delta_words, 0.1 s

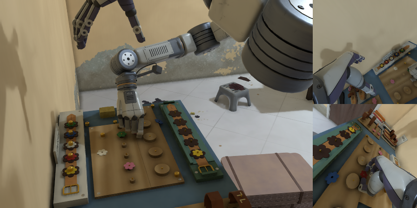R -67 548 811, 0 100 -1, 22 0 -97, 13, tips 18 27 106, 18 66 108, 7 43 65, -10 40 58, -21 40 53. L -93 191 625, 0 100 0, 99 0 14, 96, tips 15 12 123, 21 -106 124, 4 -106 125, -13 -107 122, -28 -104 102. Base. Camera 546, -1 48 88, 100 1 0

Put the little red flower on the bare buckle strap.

R right 3 up 11 near 1 cw 1 close 13t500503499i501495498m500501499r500500499l500500499 B500500500
